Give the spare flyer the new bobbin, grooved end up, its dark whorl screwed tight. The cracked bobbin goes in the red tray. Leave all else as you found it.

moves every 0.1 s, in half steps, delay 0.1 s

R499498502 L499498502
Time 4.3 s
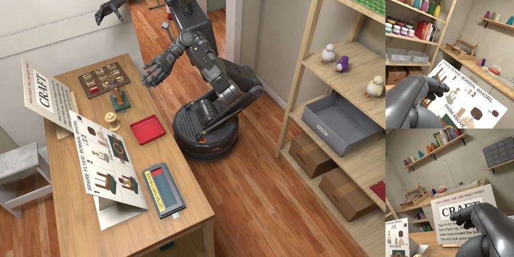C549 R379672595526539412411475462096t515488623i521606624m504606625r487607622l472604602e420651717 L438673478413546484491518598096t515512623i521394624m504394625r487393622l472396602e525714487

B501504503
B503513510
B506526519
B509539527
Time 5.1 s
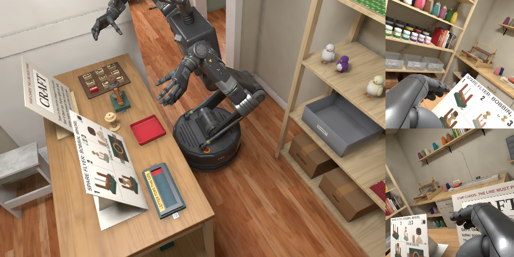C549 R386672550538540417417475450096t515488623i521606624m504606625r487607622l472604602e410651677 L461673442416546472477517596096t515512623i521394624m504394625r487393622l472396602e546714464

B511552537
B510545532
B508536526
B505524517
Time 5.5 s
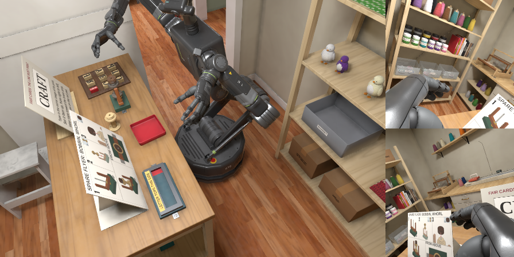C549 R395672519546540421422475442096t515488623i521606624m504606625r487607622l472604602e406651648 L480673419419546464468517593096t515512623i521394624m504394625r487393622l472396602e562714449

B502510507
hold
hold
hold
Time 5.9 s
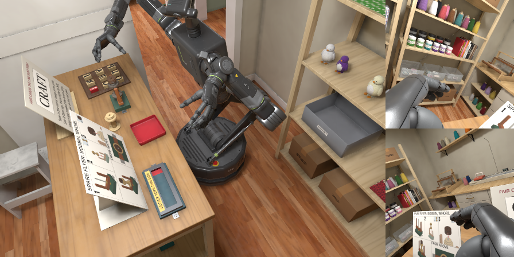C549 R396672517547539421423475441096t515488623i521606624m504606625r487607622l472604602e406651645 L482672418419546462467518593096t515512623i521394624m504394625r487393622l472396602e564713447

hold
hold
hold
hold
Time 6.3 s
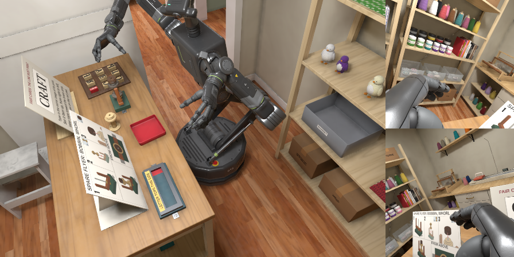C549 R396672516547540421423475441096t515488623i521606624m504606625r487607622l472604602e406651644 L483673417419546463467517593096t515512623i521394624m504394625r487393622l472396602e564714448

hold
hold
Li498500500m500512501r500507501l500501500
Li496500500m500543488r500533498l502518507
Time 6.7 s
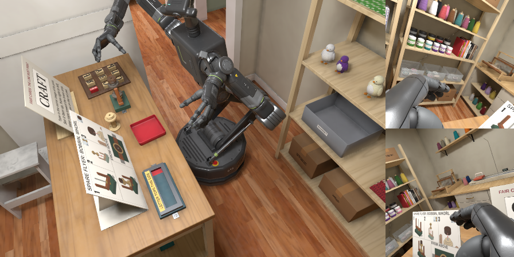C549 R396672516547539421423475441096t515488623i521606624m504606625r487607622l472604602e406651644 L482673417419546463467518593096t515512623i521394624m504396626r487395622l472396602e564714448

Li495500500m501558464r502561474l505549500
L499498502m502543455r502554453l507562474
Li498500500m502519466r504530452l505543455
Ll503514462
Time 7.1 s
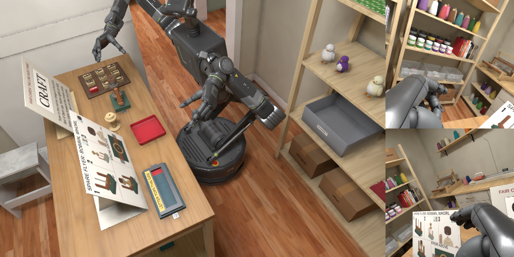C549 R396672516547539421423475441096t515488623i521606624m504606625r487607622l472604602e406651644 L482673417419546463467518593072t515512623i516396624m506455582r490459579l478461580e564714448

Lm500502493r500501491l501500481
Lm500500495r500500498
Lm500500497r500499496l501500496
Ri501500500r500494501l500499500 Lr500500498l500500498
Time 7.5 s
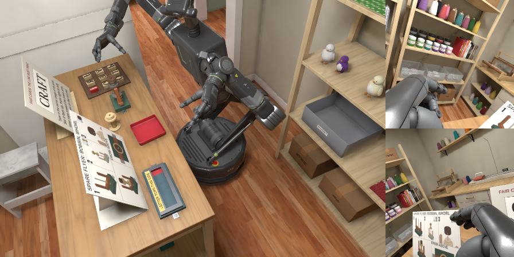C549 R396672516547539421423475441096t515488623i521606624m504606625r487607622l472604602e406651644 L483673417419546463467518593072t515512623i515394624m506456574r490460568l479461561e564714448

Ri502500500m501500500r500467498l502482507 Lr500500498
Rm502500500r502439474l505451500 Lr500500499
Rm502500500r502445453l507438474
Ri501500500r504470452l505457454
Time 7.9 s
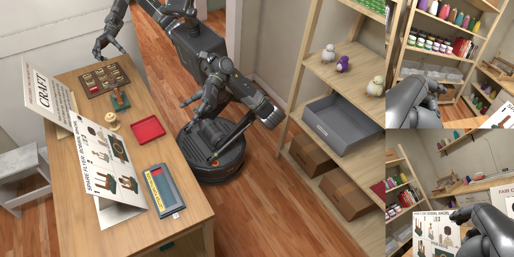C549 R396672516547539421423475441096t515488623i523606624m506606625r489546597l475553601e406651644 L483673417419546463467518593072t515512623i515394624m506456574r490460566l479461560e564714448

Rr502493474l503486462
Rr500499492l501500481
Rr500500495l501501493
Rr500501495
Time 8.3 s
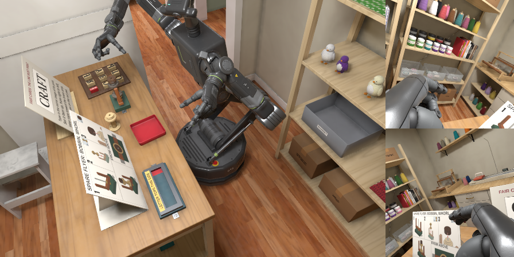C549 R396672516547539421423475441096t515488623i524605624m506606625r490539570l479539561e406651644 L483673417419546463467518593072t515512623i515394624m506456574r490460566l479461560e564714448

L497500501
L495502502501502498500
L492506503500504496500
L490508503500508494500e496508499
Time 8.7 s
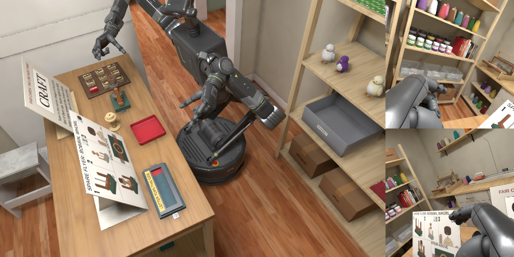C549 R396672516547539421423475441096t515488623i524605624m506606625r490540566l479539560e406651644 L482674417419547464468518593072t515512623i515394624m506456574r490460566l479461560e565714448

L488512504498510493500e492512499
L485516505499512491500e493518497
L481520506499512491500e491518496
L476522506500516489500e489518496
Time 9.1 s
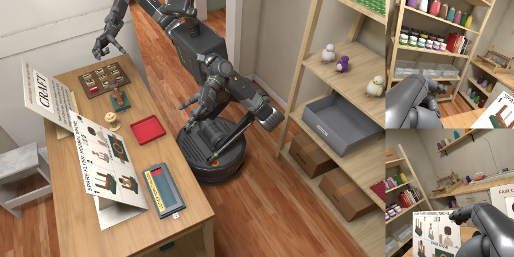C549 R396672516547539421423475441096t515488623i524605624m506606625r490540566l479539560e406651644 L479678418420551470477520595072t515512623i515394624m506456574r490460566l479461560e563717447

L473522509498518489500e489520496
L470526512497522486500e486520497
L465528514495524485500e482522496
L459526517494526487500e479528492
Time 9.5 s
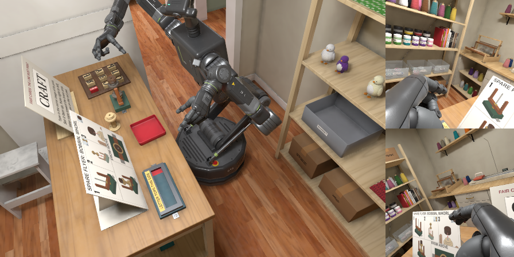C549 R396672516547539421423475441096t515488623i524605624m506606625r490540566l479539560e406651645 L473683420421558480493524597072t515512623i515394624m506456574r490460566l479461560e560721446

L455528522494528487500e474526490
L451526527492532486500e472526489
L447524533490536488500e467524490
L443522538487538489500e464526488
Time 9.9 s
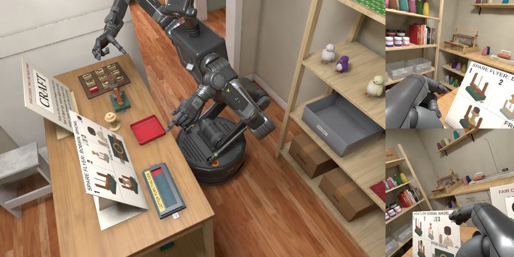C549 R396672516547539421423475441096t515488623i524605624m506606625r490540566l479539560e406651644 L463689426424565494517529594072t515512623i515394624m506456574r490460566l479461560e554726444

L441520544485540488500e458522486
L437516549483542489500e457520484
L435514554480544490500e453516484
L434510561477544493500e449514483
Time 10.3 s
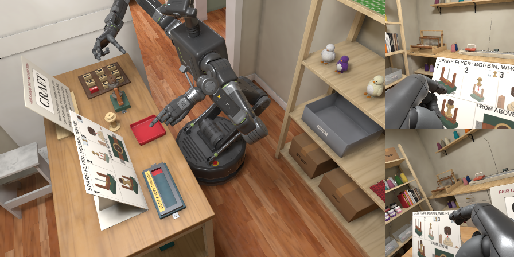C549 R396672516547539421423475441096t515488623i524605624m506606625r490540566l479539560e406651644 L450694436430571507546537581072t515512623i515394624m506456574r490460566l479461560e545730441

L437508566474544495500e442510484
L437508570474546495500e442506484
L438506573473546492500e441500482
L443510572473544492500e440498484
